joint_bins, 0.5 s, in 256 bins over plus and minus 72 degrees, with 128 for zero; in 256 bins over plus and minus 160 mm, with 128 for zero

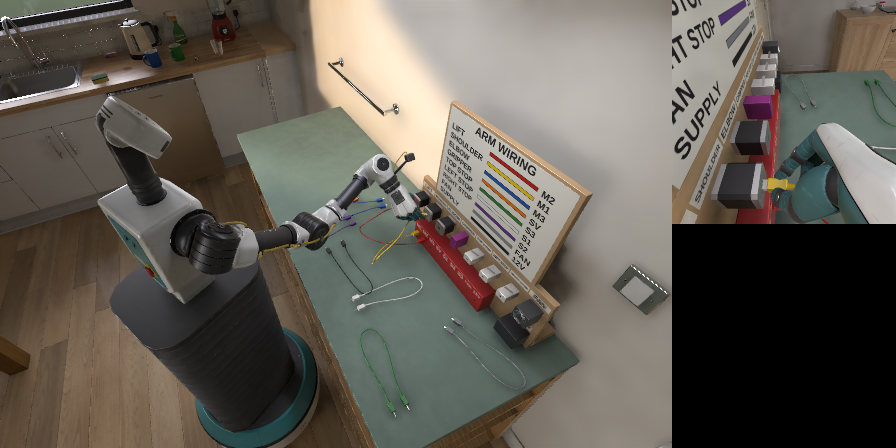R joints 54 3 50 -47 -98 137, 623 -408 168, 49 -38 -79, -69 -72 -8, 0, tips 12 35 124, 16 55 126, 7 45 63, -10 43 56, -22 42 51. Torso joints 350. Base. Camera -195 -769 1039, 51 47 -72, 63 -78 -6

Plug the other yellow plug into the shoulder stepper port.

131 128 121 128 130 131 1 128 129 128 128 127 127 128 128 128 128 128 128 128 128 128 128 128 128 128
